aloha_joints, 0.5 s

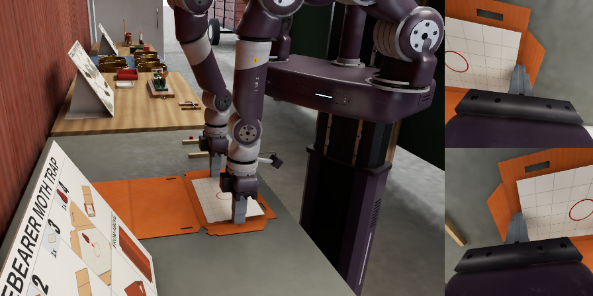R joints 3 43 55 109 1 -26 23, 228 -201 17, -2 -1 -100, 47 88 -2, 0. L joints -33 52 36 90 -2 2 7, 340 8 15, 0 0 -100, 47 88 0, 0. Torso joints 874. Base. Camera 890 527 498, -64 -67 -38, -74 67 4
[-0.576, 0.904, 0.625, 1.573, -0.030, 0.035, 0.114, 0.00, 0.058, 0.747, 0.961, 1.897, 0.026, -0.451, 0.405, 0.00, 0.874, 0.000, 0.000, 0.000]

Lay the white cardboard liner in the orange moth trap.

[-0.596, 0.908, 0.612, 1.568, -0.029, 0.050, 0.142, 0.00, 0.095, 0.742, 0.952, 1.896, 0.001, -0.437, 0.380, 0.00, 0.874, 0.000, 0.000, 0.000]
